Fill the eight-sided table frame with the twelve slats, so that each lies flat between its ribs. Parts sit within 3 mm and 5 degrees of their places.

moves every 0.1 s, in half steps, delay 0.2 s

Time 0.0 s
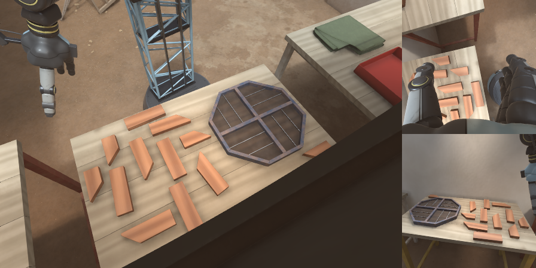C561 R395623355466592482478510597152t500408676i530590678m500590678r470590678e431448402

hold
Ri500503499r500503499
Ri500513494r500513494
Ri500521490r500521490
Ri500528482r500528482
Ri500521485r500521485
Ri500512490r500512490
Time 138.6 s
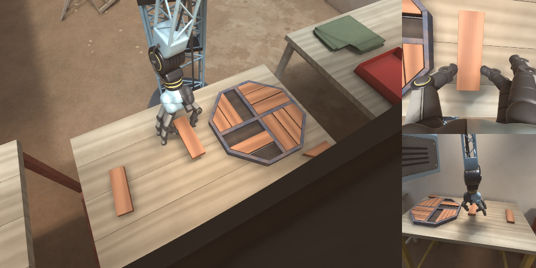C561 R491674356514595471412498453049t500463675i530596676m500535677r470594676e512497368

R582500572502500502500e587502536
R582500572504500502500e587500542
R584498570504500500500e585500546
R584498570e585500550
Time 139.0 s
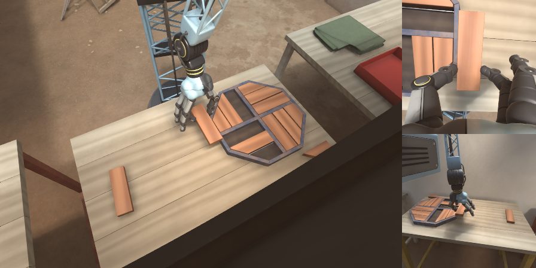C561 R506674369512595472412498453049t500463675i530596676m500535677r470594676e526498373

R584498570502500500500e581500554
R582500572504500500500e579498558
R582500572e577498562
R580500570504500500500e571498564
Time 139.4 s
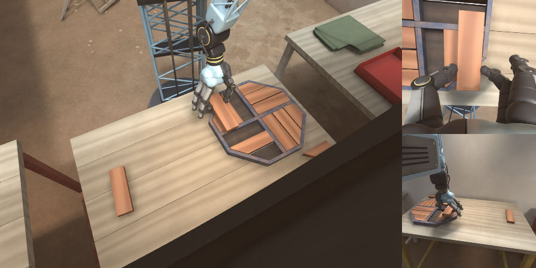C561 R525674386512596475412499453049t500463675i530596676m500535677r470594676e548497386

R573504564
R553510545
R531516527
R512512512
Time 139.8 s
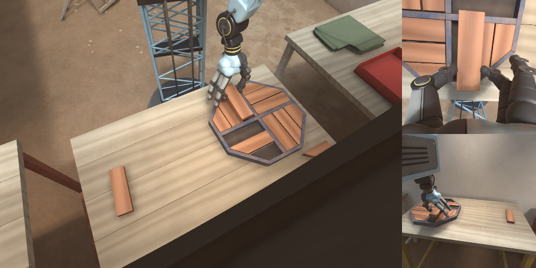C561 R540675399512596476411499454049t500463675i530596676m500535677r470594676e562498398

R504506504
R502502502
R502502502
hold
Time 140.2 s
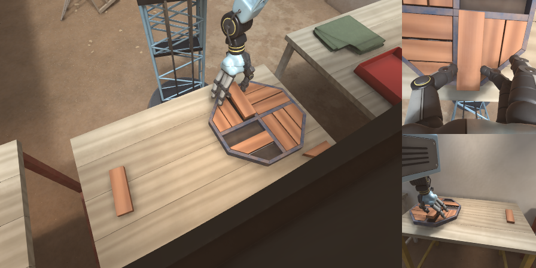C561 R542677400512596476411500453049t500463675i530596676m500535677r470594676e564500400

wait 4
R500500500
R498502498
R498506498
R498508500
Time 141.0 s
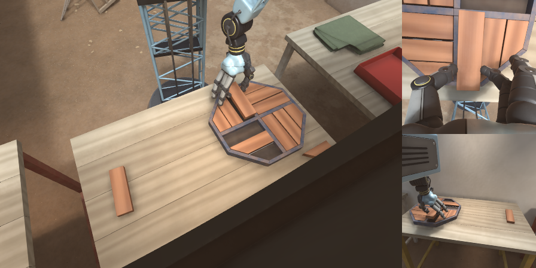C561 R542678400512596476412500453049t500463675i530596676m500535677r470594676e564500399

R500510500
R500510500
R500512502
R500512502
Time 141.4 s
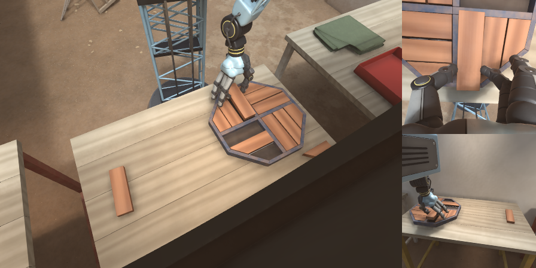C561 R542680400512596476412500453049t500463675i530596676m500535677r470594676e564503399

R500512500
R500510498e506512502
R500508498
R502506498
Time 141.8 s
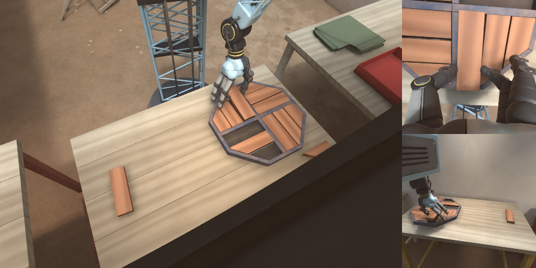C561 R542683400512596476411500453049t500463675i530596676m500535677r470594676e565506398

R502504500
R500504500
hold
hold
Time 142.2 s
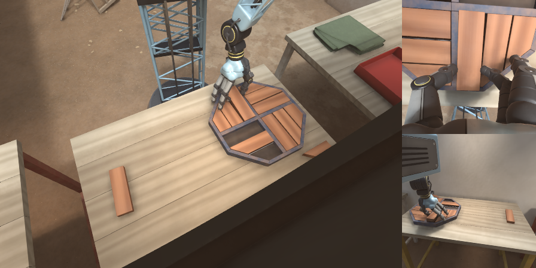C561 R542684400512596476411500453049t500463675i530596676m500535677r470594676e565507398

hold
Rt500513497m500479495
Rt500501500m500499500
Rt500499500m500501500
hold
Rt500499500
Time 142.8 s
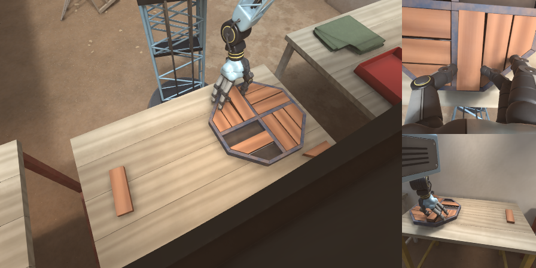C561 R542684400512596476411500453052t500462676i530596676m500536678r470594676e566507398

Ri500504498m500501500r500504498
Rt500496500i500516491m500504500r500515492
Ri500520487r500517491
Ri500520486r500521487
